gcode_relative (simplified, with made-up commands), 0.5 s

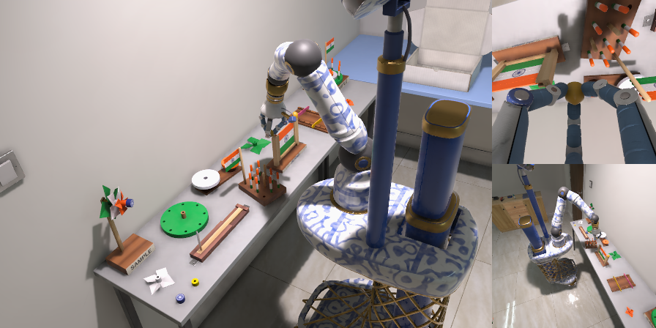R 453 -138 216, 23 -3 -97, 67 73 14, 17, tips 0 -17 145, 16 9 145, -13 8 144. Base. Camera -331 1031 1106, 50 -64 -59, -83 -55 -11

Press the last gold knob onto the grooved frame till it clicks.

G91 G1 X16.6 Y-50.2 Z-23.4 A-0.1 B0.0 C0.3 S15.1
